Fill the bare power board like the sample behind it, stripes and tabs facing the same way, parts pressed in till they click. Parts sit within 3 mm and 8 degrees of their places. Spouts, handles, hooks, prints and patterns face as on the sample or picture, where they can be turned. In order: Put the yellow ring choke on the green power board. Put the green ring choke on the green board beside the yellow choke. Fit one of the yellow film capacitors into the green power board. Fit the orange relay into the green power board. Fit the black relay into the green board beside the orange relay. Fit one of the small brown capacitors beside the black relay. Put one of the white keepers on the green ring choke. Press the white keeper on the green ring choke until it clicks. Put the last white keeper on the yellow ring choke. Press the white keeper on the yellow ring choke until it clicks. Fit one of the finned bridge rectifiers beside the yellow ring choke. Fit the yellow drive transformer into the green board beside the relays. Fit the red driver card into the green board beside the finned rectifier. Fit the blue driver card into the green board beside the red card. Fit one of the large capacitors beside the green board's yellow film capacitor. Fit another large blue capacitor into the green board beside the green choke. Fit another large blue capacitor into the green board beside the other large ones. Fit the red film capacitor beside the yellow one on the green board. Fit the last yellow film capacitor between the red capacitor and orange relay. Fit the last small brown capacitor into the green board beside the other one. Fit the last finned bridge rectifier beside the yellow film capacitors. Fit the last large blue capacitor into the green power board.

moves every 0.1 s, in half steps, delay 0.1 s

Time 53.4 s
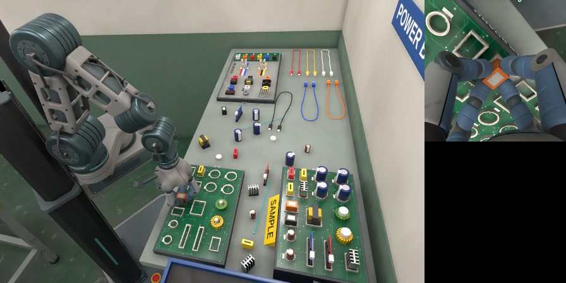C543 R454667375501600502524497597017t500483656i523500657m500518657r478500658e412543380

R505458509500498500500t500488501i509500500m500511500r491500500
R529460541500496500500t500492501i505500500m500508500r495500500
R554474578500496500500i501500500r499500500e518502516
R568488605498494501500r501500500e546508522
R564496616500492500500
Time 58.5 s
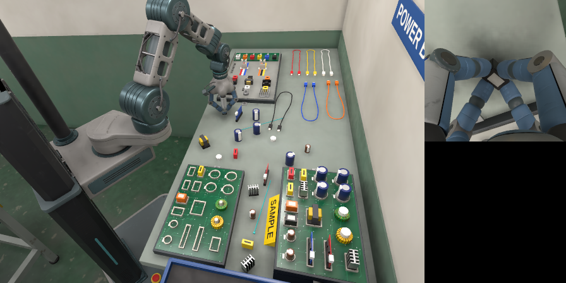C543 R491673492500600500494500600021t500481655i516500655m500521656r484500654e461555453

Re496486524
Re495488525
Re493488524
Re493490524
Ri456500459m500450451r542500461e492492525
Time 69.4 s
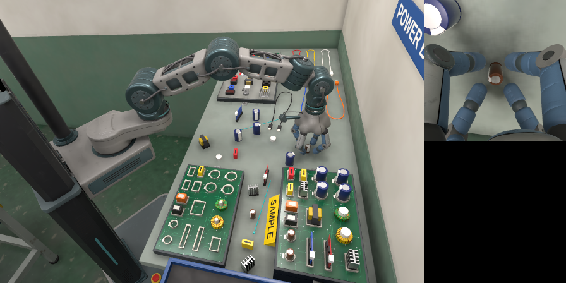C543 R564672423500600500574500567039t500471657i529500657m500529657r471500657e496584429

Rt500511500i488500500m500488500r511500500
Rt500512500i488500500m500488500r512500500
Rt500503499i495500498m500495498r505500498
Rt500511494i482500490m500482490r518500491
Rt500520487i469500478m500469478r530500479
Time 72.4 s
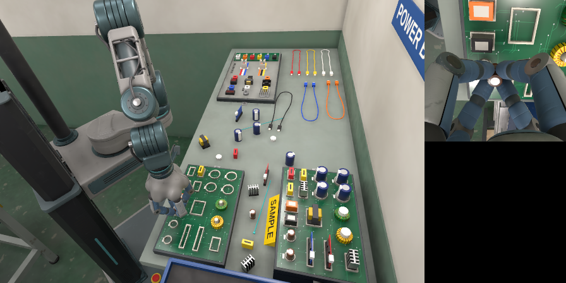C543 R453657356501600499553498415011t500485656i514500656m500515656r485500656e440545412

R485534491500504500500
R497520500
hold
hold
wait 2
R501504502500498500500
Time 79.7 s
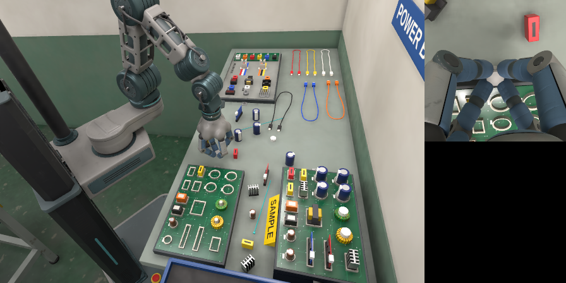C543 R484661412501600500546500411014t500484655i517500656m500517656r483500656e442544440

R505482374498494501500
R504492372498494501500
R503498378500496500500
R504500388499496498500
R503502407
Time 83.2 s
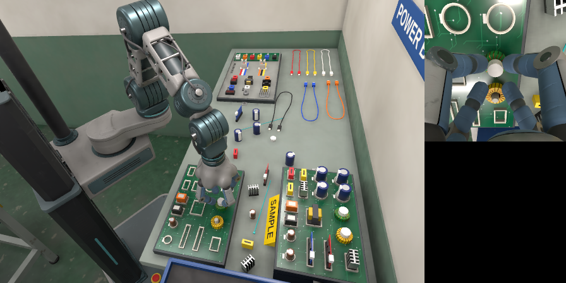C543 R485660368500600500551500414032t500475657i525500657m500526657r474500657e452549412

R500502500t500511500i489500500m500489500r512500500
Rt500505500i495500500m500494500r506500500
R500504500t500504498i494500497m500494497r506500497
Rt500503500i496500500m500496500r503500500
Rt500504498i494500497m500494497r506500497
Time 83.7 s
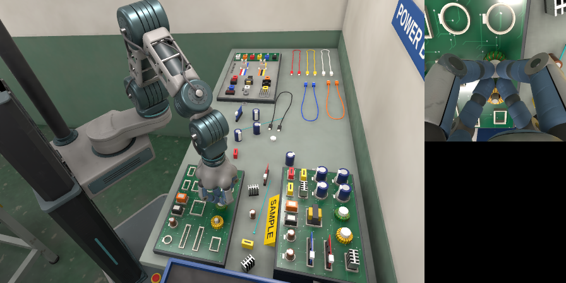C543 R485661368500600500551500414009t500486656i514500656m500514656r487500656e452549412

R500502500t500508496i489500494m500488494r513500494
R500504500t500501501i499500501m500499501r501500501
Rt500501500i499500500m500499500r502500499
R498504501
R498508501t500499500i501500500m500501500r499500500
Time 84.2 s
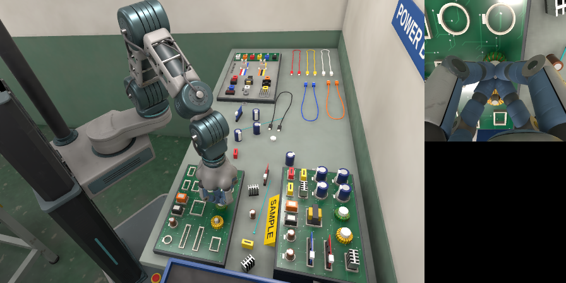C543 R485661367500600500551500414005t500488657i512500657m500512657r488500657e453550412

R500514500t500502499i497500499m500497499r504500499
R500514500t500503499
R500516500t500505498i493500497m500493497r507500497
R500520500t500510495i486500492m500486492r514500492
R501524502t500513493i481500489m500481489r520500488
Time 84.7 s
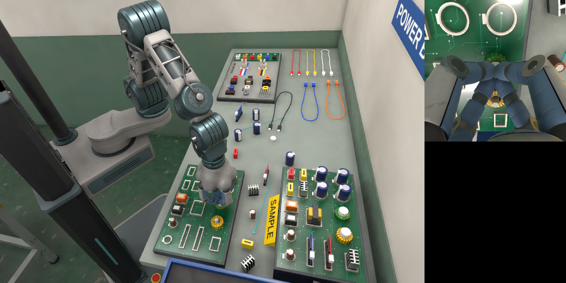C543 R485663367500600500551500414004t500489657i511500656m500511656r489500656e453550411

hold
R501522502
R501518502
R501510502
R501500502
R501492502
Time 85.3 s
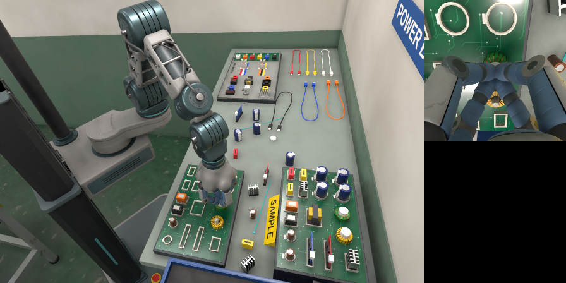C543 R485663367500600500551500414003t500489656i511500656m500511656r489500656e453550411

hold
R500492500
Rm500481488
hold
R501490502i482500489r519500488
R506480511t500505496i490500493m500489493r511500493
R516472526t500493499i504500498m500504498r496500498
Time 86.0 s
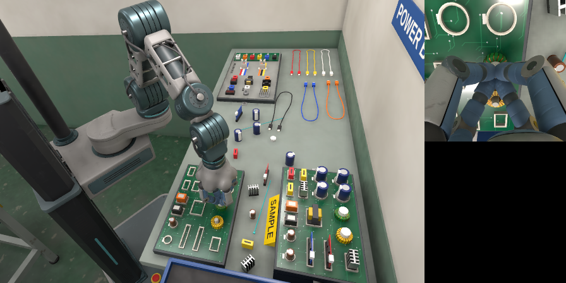C543 R485662367500600500551500414002t500490656i510500656m500511656r489500657e453550411

R535484552500502500500t500485501i515500501m500515501r485500501
R554496578t500486502i515500502m500515502r485500502
R564502597500502500500
R569500603500502500500e519510554
R571500602500504500500
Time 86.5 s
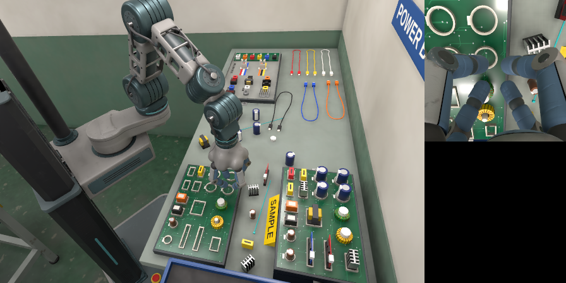C543 R496659383500600500550500413030t500475657i524500657m500524657r476500657e454549421

R571500605
R571500605500504500500
R572500604
R572500604502502499500
R571500602502502499500
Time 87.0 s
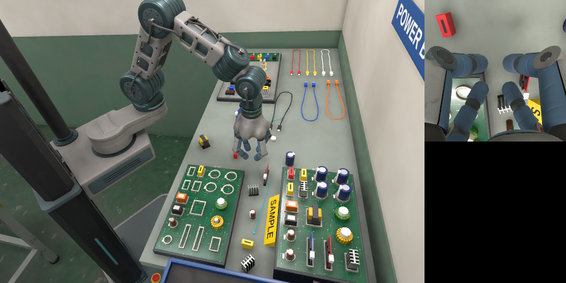C543 R515659411500600499547500412032t500474657i526500657m500526657r474500658e461552435

R566500596502502499500
R561500590502502499500
R551500575
R541502559500502500500
R529508541
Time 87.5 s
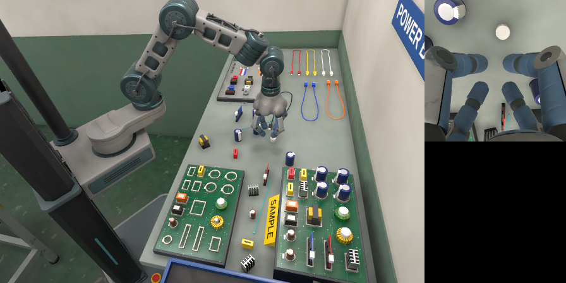C543 R532659435500600500545500411032t500474657i526500657m500526657r474500658e470558444

R519512526
R507508512
R503502503
hold
hold
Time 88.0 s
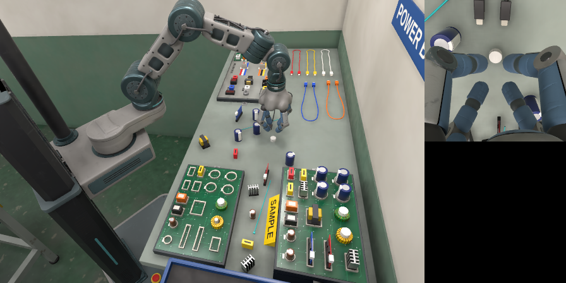C543 R537660442499600500545500410032t500474657i526500657m500526657r474500658e474561447

R500522500
R500546500
R500560500
R500558500
R500546500
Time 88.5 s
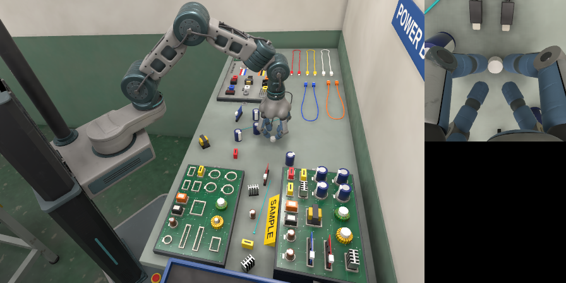C543 R537672442499600500545500410032t500474657i526500657m500526657r474500658e478566446

R500532500
R500516500
hold
hold
Rt500510500i490500500m500490500r510500500
Rt500510496i484500493m500484493r516500493
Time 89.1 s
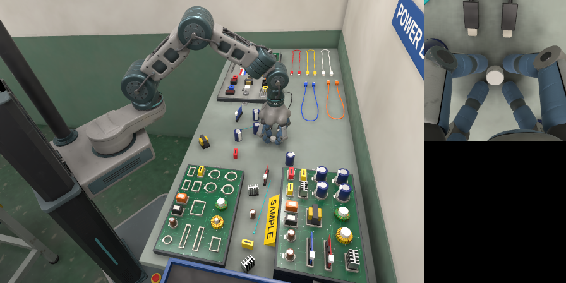C543 R537676442500600500545500410032t500475657i526500657m500526657r475500657e479567446

Rt500521488i468500481m500467481r533500480
Rt500528481i460500469m500459468r541500468
R499488498t500526484i462500472m500462472r539500471
R499466498m500462471
R490444482
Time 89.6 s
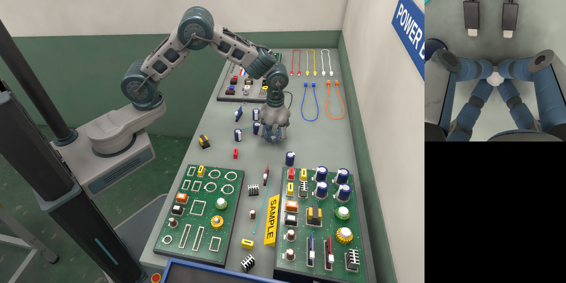C543 R537675442500600500545500410015t500483654i517500655m500517655r483500655e479567446

R472430453
R454434422500498500500
R440454402500498500500
R433476390500498500500
R430488387
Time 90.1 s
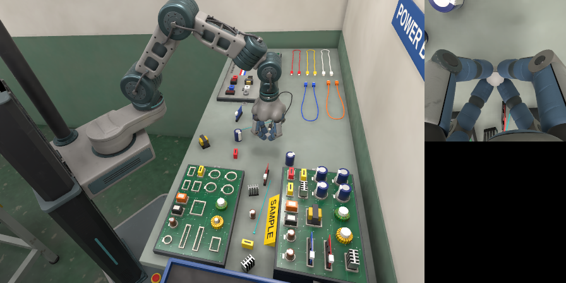C543 R528660427501600500546500411015t500483654i517500655m500517655r483500655e468556440

R430496384498498501500e467484457
R429500385498496501500e470490457
R430500387498496501500
R429500385
R430500384498498501500
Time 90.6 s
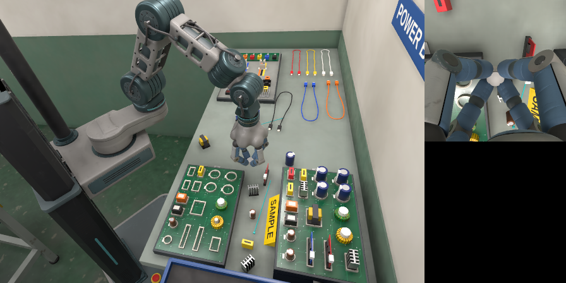C543 R509659397501600500548499412015t500483654i517500655m500517655r483500655e459551428

R430500387498496501500
R431500388
R435500393500498500500
R443500405
R451500421
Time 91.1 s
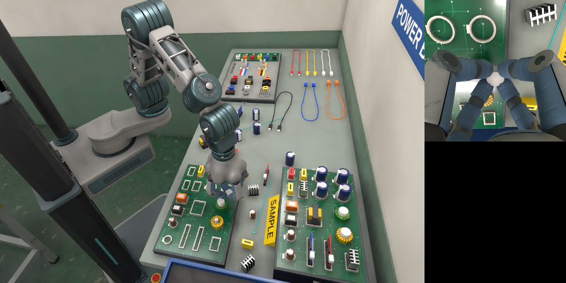C543 R490659367501600500550499414015t500483654i517500655m500517655r483500655e454550412

R463506442498498501500
R478514464
R490516482
R496508493
hold
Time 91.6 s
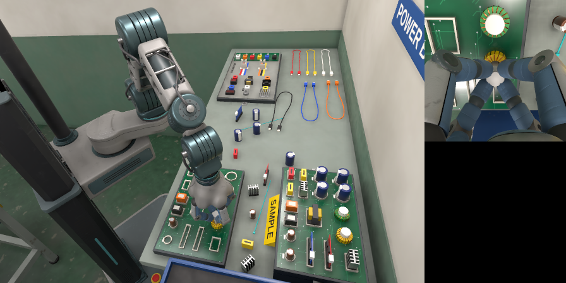C543 R482661353500600499551499414015t500483654i517500655m500517655r483500655e453552403

Rt500524486i462500472r539500470
hold
R501504502
R500510503
R500514503
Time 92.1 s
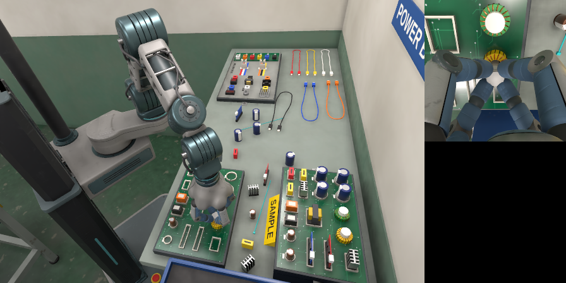C543 R482661353500600499551499414015t500483655i517500655m500517655r483500655e453552403

R501514502
R500514500
R500514500
R500512500
hold
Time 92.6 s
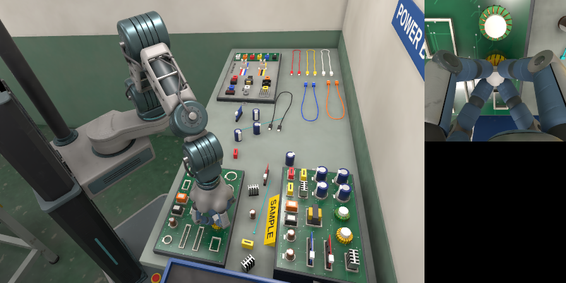C543 R481665353500600499551499414015t500483655i517500655m500517655r483500655e454553401

hold
hold
R501500502t500513494i479500488m500479488r522500488
Rt500501500i501500500m500501500r500500501
R500498500t500498500i502500500m500502500r498500500
R500496500t500496500i504500500m500504500r496500500
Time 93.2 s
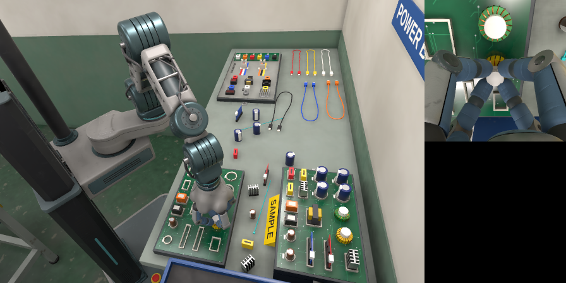C543 R482666353500600499551499414018t500482656i518500656m500519656r482500656e454554401

R500490500r497500499
R500482500
R498476501503500500500t500498500i503500500m500503500r497500500
R500476500t500496501i504500501m500504501r496500501
R499484498i504500501r496500501
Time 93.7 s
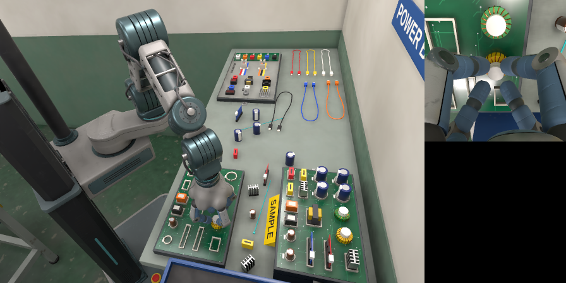C543 R481661353500600500551500414026t500478656i522500656m500523656r477500656e453552402

Rt500497501i503500501m500503501r497500501
Rt500498501i502500501m500502501r498500501
Ri502500501m500502501
Rt500504501i496500501m500496501r504500501
Rt500511500i489500500m500489500r511500500
R502502499t500512500i489500500m500488500r512500500
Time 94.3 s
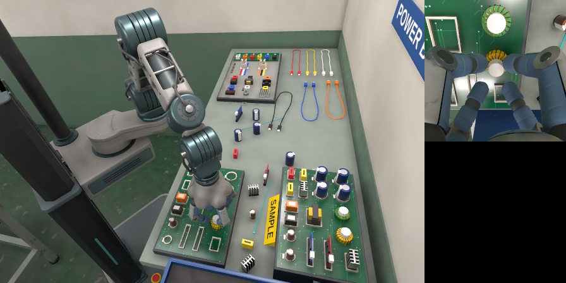C543 R481660353500600500551500414029t500476658i524500657m500524657r476500658e452552403

R502504499t500506500i494500500m500493500r507500500
Rt500504498i494500497m500494497r507500497
R498502501t500504500i496500500m500496500r504500500
R498502501t500504499i495500498m500494498r506500498
R500502500t500507496i489500494m500489494r511500494
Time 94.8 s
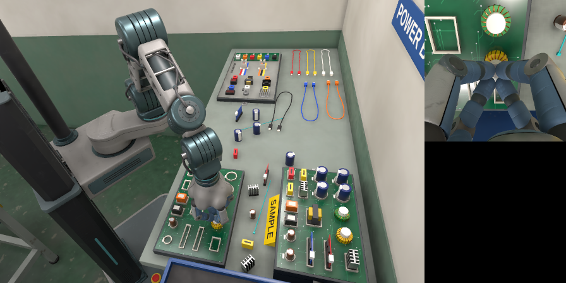C543 R481661353500600500551500414007t500487657i513500656m500513657r487500657e453552402

R500502500t500501499i499500499m500498499r502500499
R500502500t500501500i498500500m500498499r503500499
R500504500t500498501i503500501m500502501r499500501
R500510500t500501499i498500499m500498499r503500498
R500514500m500497499r503500498
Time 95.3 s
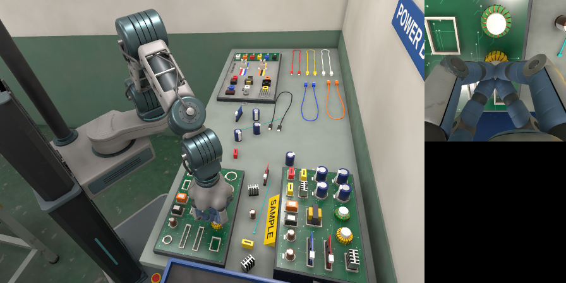C543 R481662353500600500551500414006t500487657i513500656m500512656r488500657e453552402

R500514500t500507497i490500496m500490495r510500495
R501516502t500506498i491500496m500491496
R501520502t500510495i485500492m500484491r516500491
R501522502t500511493i482500489m500481489r519500489
hold
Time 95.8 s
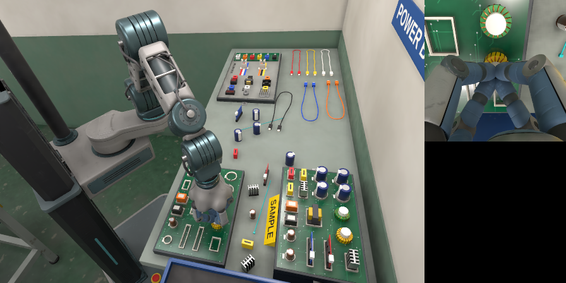C543 R481663353500600500551500414003t500489656i512500656m500511656r489500656e453553401

Rt500511494
R501516502
R501510502
R501500502
R500492503
R500490503500500500500
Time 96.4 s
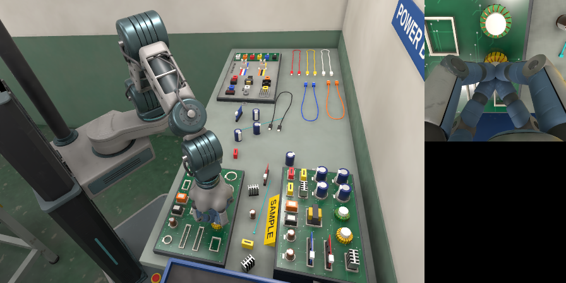C543 R481663353500600500551500414003t500489656i512500656m500511656r489500656e453553402

hold
hold
R508480491t500508495i486500491m500485490r515500490
R517470476500498500500t500497499i499500497m500498496r501500496
R533480449500492500500t500484502i515500502m500515501r485500501
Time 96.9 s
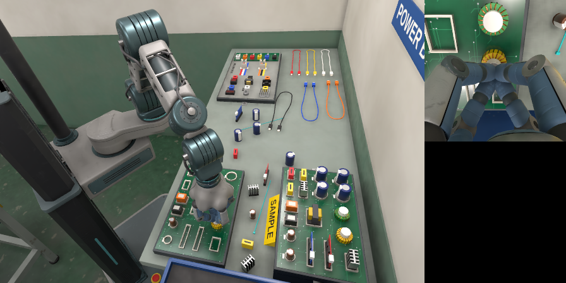C543 R483660352500600500551500414001t500490655i510500655m500510655r490500656e453552402

R548494427500488500500t500480502i520500503m500520502r479500502
R558500416500488500500r482500503
R555500419500488500500
R548502429500488500500
R538504443499492498500
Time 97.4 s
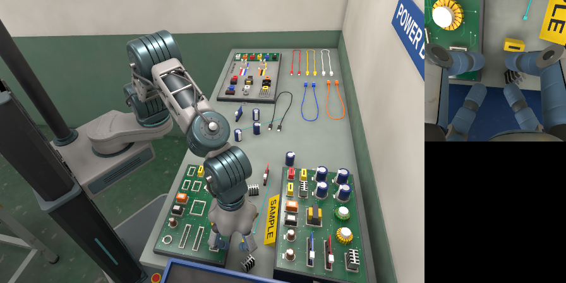C543 R495658332499600500560501420041t500469657i530500658m500530657r470500657e460559388

R528508462499496498500
R517510476499496498500
R507508489
hold
hold
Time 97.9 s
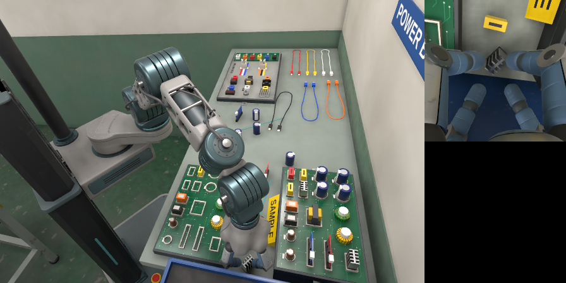C543 R501660324500600500563500422042t500469657i531500658m500531657r469500658e464566379

R502516499
R502532496
R502540496500502500500
R502538499
R500532500
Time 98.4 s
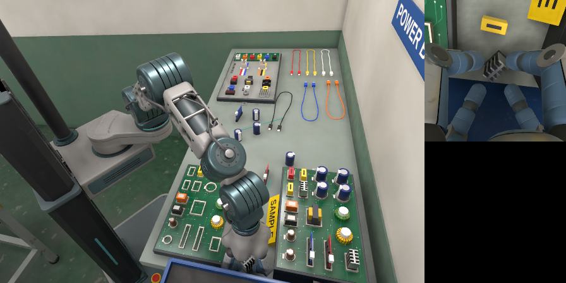C543 R501667324500600500562500422042t500469657i531500658m500531657r469500658e465568377

R500522500
R500510500
hold
hold
Rt500505500i494500500m500495500r506500500
Rt500511500i488500500m500489500r512500500
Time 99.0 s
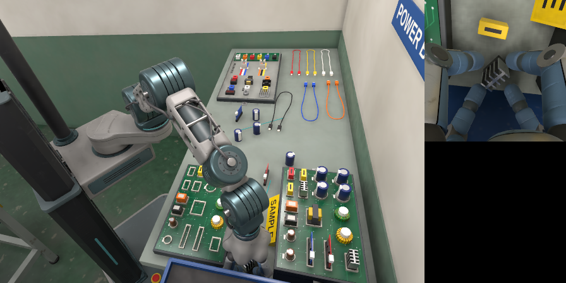C543 R501671324500600500562500422042t500469657i531500658m500531657r469500658e466570376

Rt500511500i487500500m500489500r512500500
Rt500512500i488500500m500488500r513500500
Rt500501499i493500497m500496498r507500497
Rt500509493i476500486m500483489r524500486
Rt500520485i460500470m500468475r540500470
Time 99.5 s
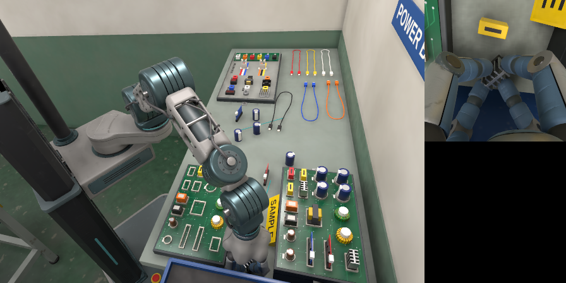C543 R501670324500600500562500422016t500482657i523500660m500518657r477500660e466570376

Rt500527479i450500456m500459463r550500456
R498496501t500525482i451500457m500461466r549500458
R498478501500498500500t500524483
R493456504500494500500t500523484i452500459
R470444517499476498500
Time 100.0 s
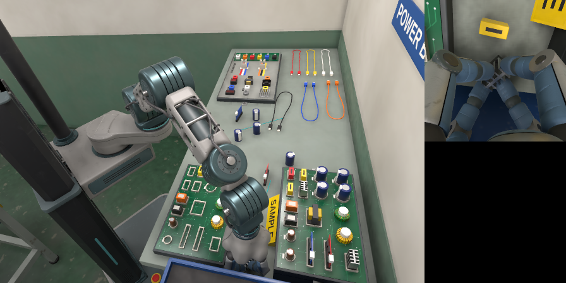C543 R501669324500600500563500422011t500485653i522500658m500515654r478500658e466569377

R447446533499456498500
R436464542500442500500
R438486538500438500500
R444500533500446500500
R450504531501456502500e477486529
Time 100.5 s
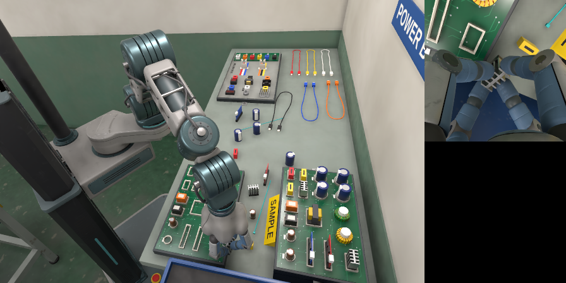C543 R488659332501600499588498452011t500485653i522500658m500515654r478500658e457557387

R465512524501470502500
R479520515501484502500
R489514506500494500500
R497504503
hold
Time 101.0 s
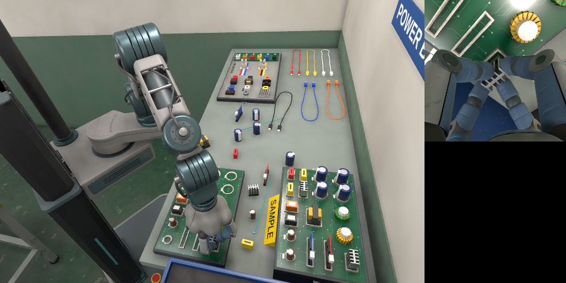C543 R480662337502600500597498475011t500485653i522500658m500515654r478500658e453555391

hold
R500504497t500523485i452500458
R500508497
R500510497
R500510500
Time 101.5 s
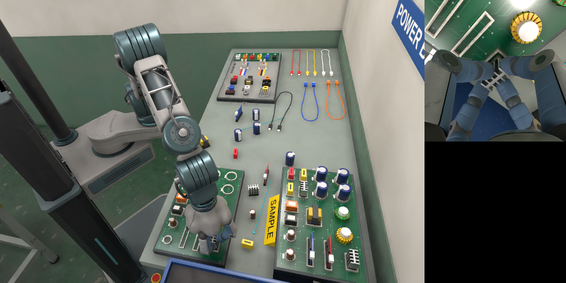C543 R480662337502600500597498475011t500485653i522500658m500515654r478500658e453556390

R498510501
R498510501
R500512500
R500512500
R500516500
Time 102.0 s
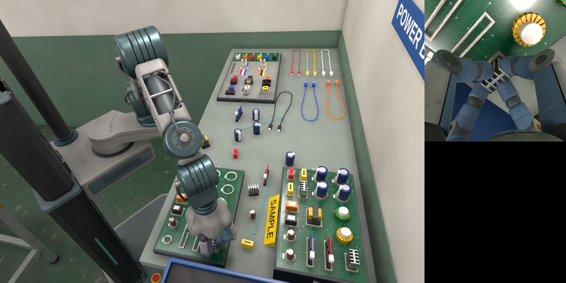C543 R480665337502600500597498475011t500485653i522500658m500515654r478500658e454557389

R500520500
R500526500501500502500t500524483i452500459r548500459
R500528500
R500528500
R500526500
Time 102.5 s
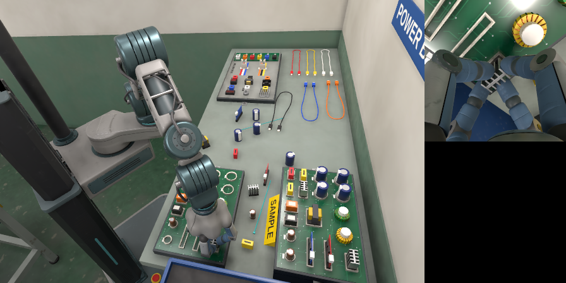C543 R480666337502600499597498475011t500485653i522500657m500515654r479500657e454557389

R500520500
R500514500
R500508500
R500502500
R500502500
hold
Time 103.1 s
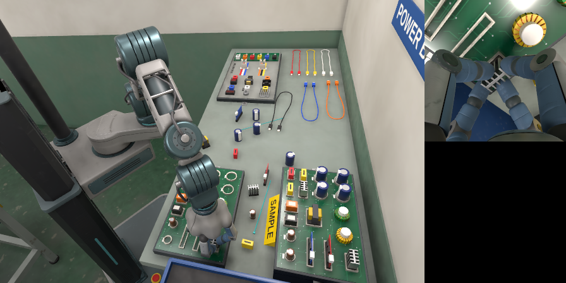C543 R480665337501600500597499475011t500485653i522500657m500515654r479500657e454557389

hold
R500502500t500513493i472500484m500478486r528500484
R500500500t500501500i499500500m500501500r500500501
Rt500498500i502500500m500502500r498500500
R500496500t500496500i504500500m500504500r496500500
R500476500t500488501i510500499m500512501r489500499
R499456508500498500500t500481503i513500499m500518502r486500499
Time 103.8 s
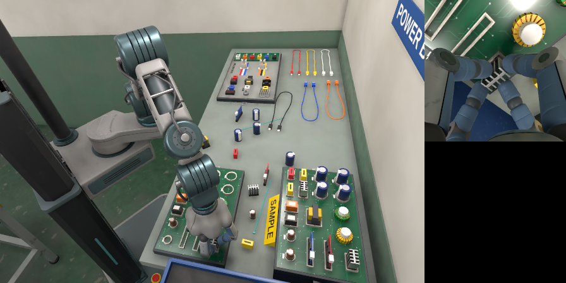C543 R480664337501600500597499475019t500481653i526500658m500519655r474500658e454557389

R496452545500494500500t500486503i509500499m500514502r490500499
R491460587500488500500t500493502i504500500r496500500
R488476618500482500500t500498501m500503501
R487492632501478502500t500499501m500502501
R487500635501474502500
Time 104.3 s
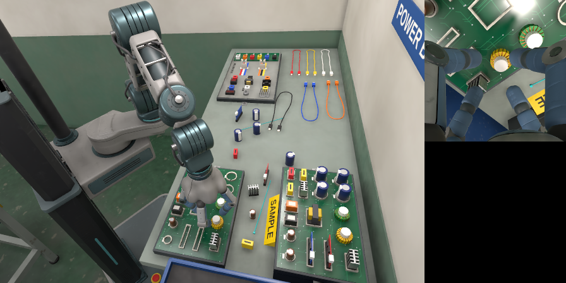C543 R478655356502600499599498485051t500465657i536500657m500535657r464500657e449549405

R487500635501472502500
R487500635501472502500
R487500635501470502500
R488500637501470502500
R488500637501470502500
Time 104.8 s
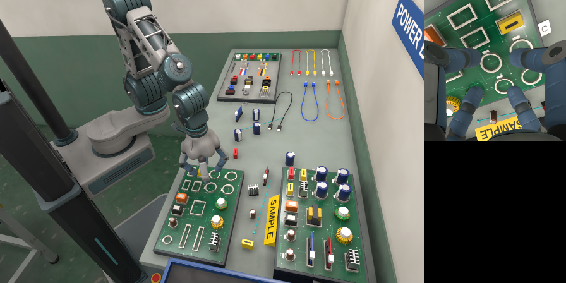C543 R475655396501600500599499514052t500464657i536500657m500535657r464500658e437542437

R488500637501472502500e448498584
R487500635501472502500e445504581
R486500631501476502500e445502566
R487502622501478502500e451500553
R491508603501482502500e464502538
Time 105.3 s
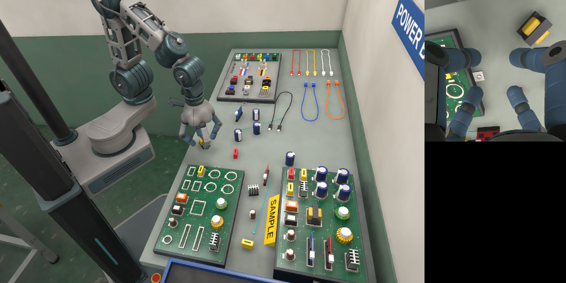C543 R471655428500600500594500535052t500464657i536500657m500535657r464500658e426542454

R492516582500488500500
R495524551500494500500
R501528523
R501518507503498500500
R500506503
